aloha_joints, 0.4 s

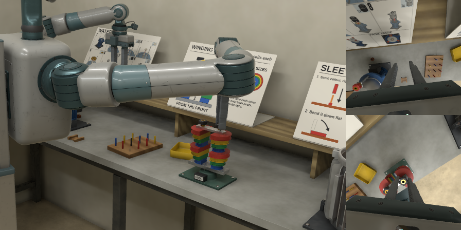R joints 102 48 -94 104 -81 92 -95, 595 -273 211, 0 0 -100, -48 -88 0, 30. L joints 99 58 -83 98 97 -104 -121, 591 393 263, 0 0 -100, 30 -96 0, 42. Torso joints 678. Base. Camera -483 -1405 707, 58 76 -29, 80 -60 5
[1.733, 1.010, -1.447, 1.716, 1.694, -1.813, -2.116, 0.33, 1.774, 0.832, -1.647, 1.814, -1.421, 1.610, -1.662, 0.23, 0.678, 0.000, 0.000, 0.000]

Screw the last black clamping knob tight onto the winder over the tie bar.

[1.733, 1.010, -1.447, 1.714, 1.694, -1.813, -2.117, 0.33, 1.810, 0.829, -1.700, 1.814, -1.403, 1.576, -0.573, 0.00, 0.678, 0.000, 0.000, 0.000]
